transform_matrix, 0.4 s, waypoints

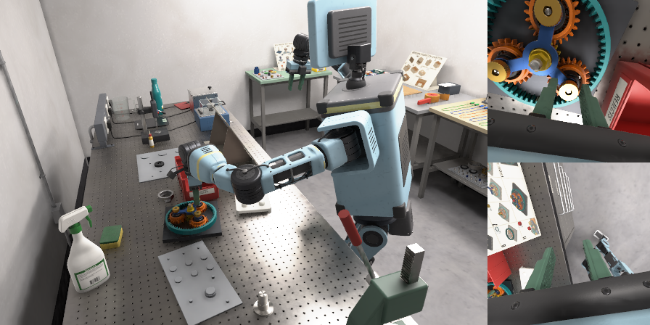R 367 -250 365, 19 -1 -98, -69 -72 -12, 41. L 543 379 76, 1 0 -100, 64 -77 0, 33. Base. Camera -192 1319 833, 43 -78 -46, -89 -46 -5
right matrix: 0.702 -0.688 0.185 0.367 -0.698 -0.716 -0.014 -0.250 0.142 -0.120 -0.983 0.365; gripper: 0.041
left matrix: 0.769 0.640 0.010 0.543 0.640 -0.769 0.005 0.379 0.010 0.003 -1.000 0.076; gripper: 0.033
base: 0.000 0.000 0.000

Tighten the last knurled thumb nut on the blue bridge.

left matrix: 0.003 1.000 0.006 0.542 1.000 -0.003 0.003 0.379 0.003 0.006 -1.000 0.076
